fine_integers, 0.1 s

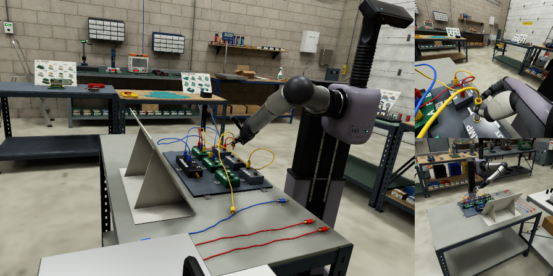R -116 -429 115, -48 -47 -74, -71 71 0, 3, tips 13 28 104, 13 49 105, 6 38 53, -8 36 47. Base. Camera 1104 -745 503, -95 15 -29, 13 99 8
-11596,-42904,11546,9330,-22530,3555,305,1300,2790,10398,1327,4929,10467,570,3780,5269,-827,3591,4726,0,0,0

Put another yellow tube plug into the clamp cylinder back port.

-11625,-42885,10687,9210,-22480,3834,0,1467,4077,9994,1502,3768,10030,569,3781,5257,-823,3520,4789,-11,-1,1
